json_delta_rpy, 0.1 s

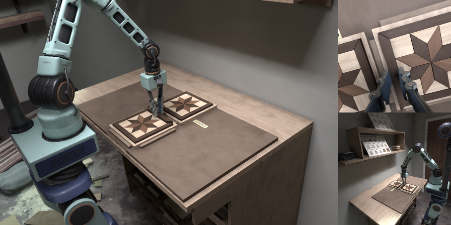R 445 40 69, 0 1 -100, -100 2 0, 18. Base. Camera -188 -957 736, 49 71 -50, 78 -61 -10

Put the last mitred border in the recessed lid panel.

{"arm": {"grip": 0.08}}
